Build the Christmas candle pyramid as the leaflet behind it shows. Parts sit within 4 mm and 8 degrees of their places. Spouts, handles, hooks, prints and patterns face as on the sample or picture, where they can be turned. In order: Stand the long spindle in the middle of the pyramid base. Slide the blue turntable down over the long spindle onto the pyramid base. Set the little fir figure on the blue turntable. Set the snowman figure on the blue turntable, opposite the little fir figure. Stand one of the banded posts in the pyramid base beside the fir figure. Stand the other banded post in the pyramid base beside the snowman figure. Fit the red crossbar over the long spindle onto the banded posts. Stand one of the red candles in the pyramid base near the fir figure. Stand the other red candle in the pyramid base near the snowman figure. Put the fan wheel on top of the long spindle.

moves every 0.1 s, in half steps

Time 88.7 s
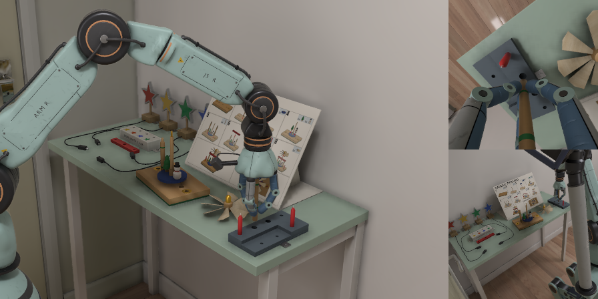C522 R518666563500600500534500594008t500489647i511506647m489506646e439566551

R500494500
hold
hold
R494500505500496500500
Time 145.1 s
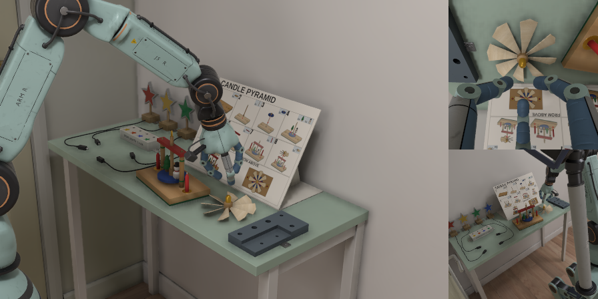C522 R503659593522595523473483595033t500476647i521512647m479512646e418553553

R504520500
R498512500
R500504500
R500502500
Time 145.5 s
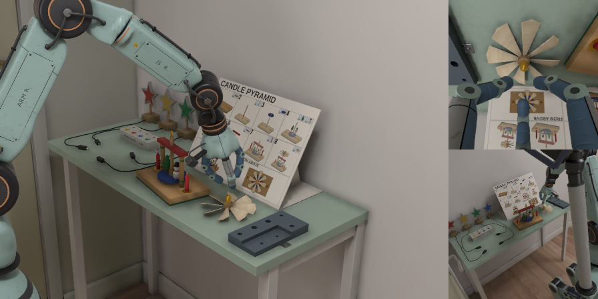C522 R503661593523595523473483595033t500476647i521512647m479512646e420554553

hold
hold
R498506500
R498516500
R498530500
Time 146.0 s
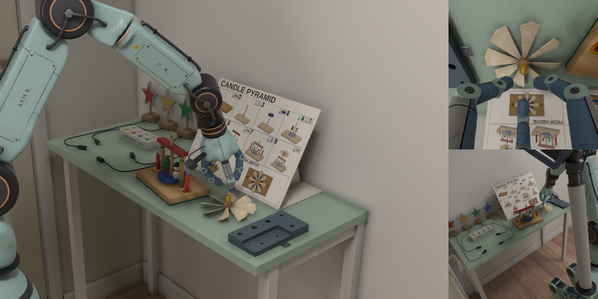C522 R502664593523595523473483595033t500476647i521512647m479512646e420555553

R498540500500498500500
R498540500
R500536500
R500528500
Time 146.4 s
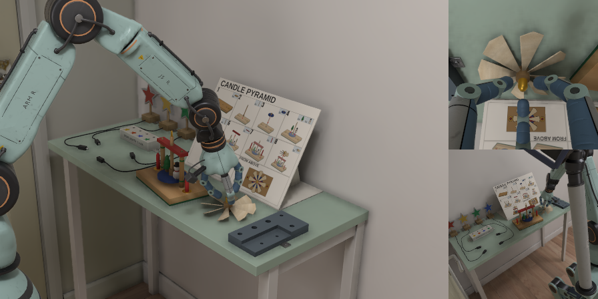C522 R502672593523595523472483595033t500476647i521512647m479512646e424557555

R500518500
R500508500
hold
hold
Rt500506500i496497500m504498500
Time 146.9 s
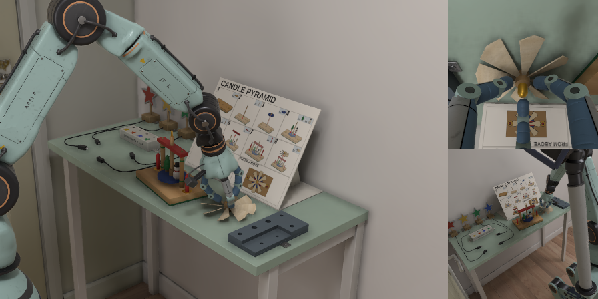C522 R502674593523595523472483595033t500476647i521512647m479512646e425558556

hold
Rt500506500i496497500m504498500
Rt500506500i495498500m504498500
Rt500505500i495498500m504498500
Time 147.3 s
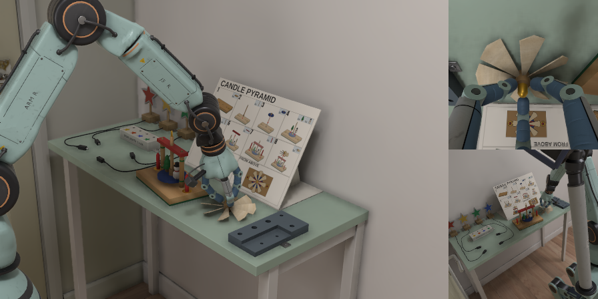C522 R502674593523595523473483595022t500482647i517510647m483510646e425558556

Rt500506500i495498500m504498500
Rt500506500i495497500m504497500
Rt500506500i495497500m504497500
Rt500502499i498498499m501499499
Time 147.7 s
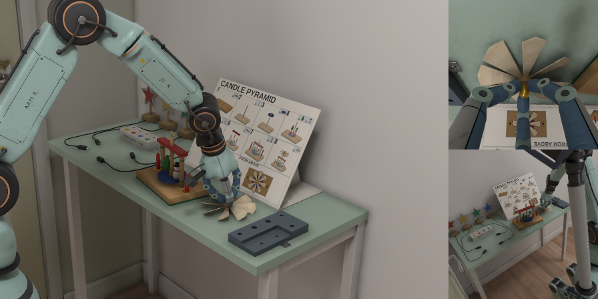C522 R502674593523595523473483595012t500488648i513508648m486508647e425558556

Rt500505497i494496496m506497497
Rt500508495i490494493m510494494
R500500500t500509495i488493493m511494494
R500498500
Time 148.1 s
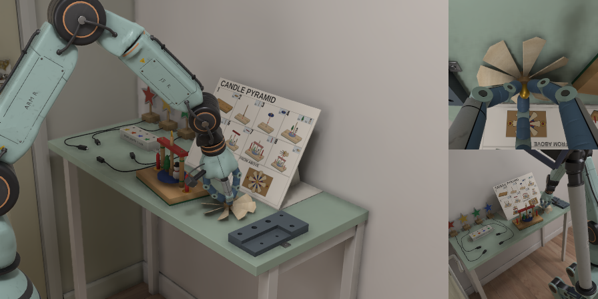C522 R502674593523595523473483595011t500489647i512508647m487508646e425558556

R500492500
R500484500i488492493
R500472500
R500464500
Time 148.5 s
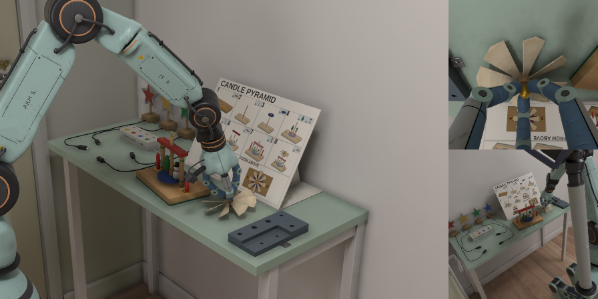C522 R502671593523595523472483595010t500489646i512508647m488508646e424557555

R500470500
R500480500
R500490500
hold
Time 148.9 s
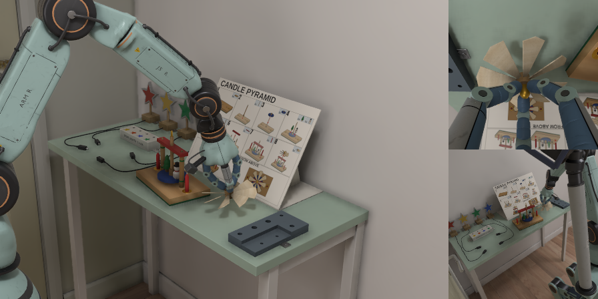C522 R502665593523595523472483595010t500489646i512508647m488508646e421555554

hold
hold
R496492502
R493478507
R487458511500500502500
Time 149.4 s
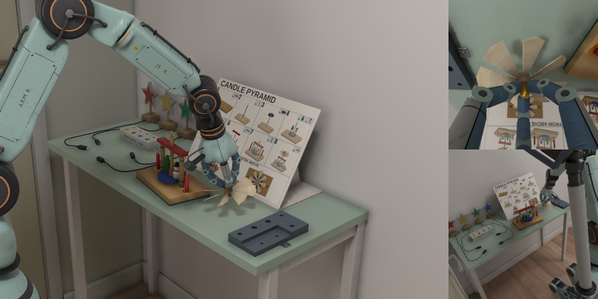C522 R501663594523595523473483595010t500489646i512508647m488508646e420554554

R484442516500500504500
R476426521498500504500
R469416527498500504500
R461418534500500504500
